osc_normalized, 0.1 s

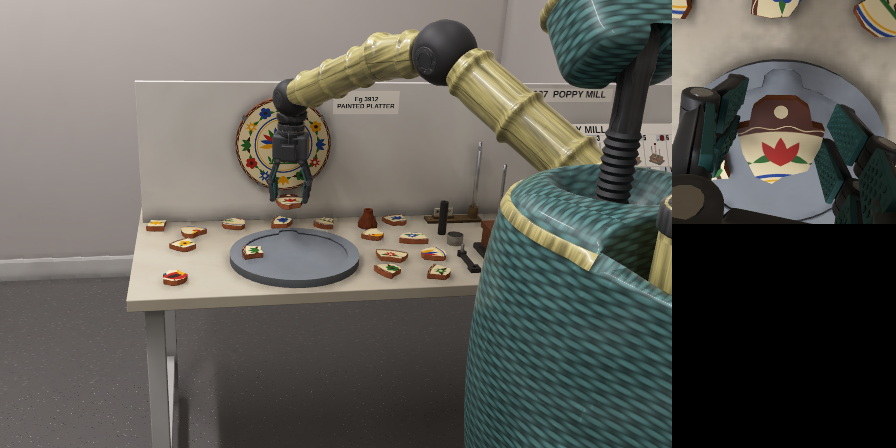R 954 -57 121, -1 0 -100, -63 -78 0, 64. Base. Camera -504 822 711, 76 -53 -36, -56 -83 4

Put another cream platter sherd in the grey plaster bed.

[-0.001, 0.004, -0.112, 0.000, 0.000, 0.000, -0.04, 0.000, 0.000, 0.000]
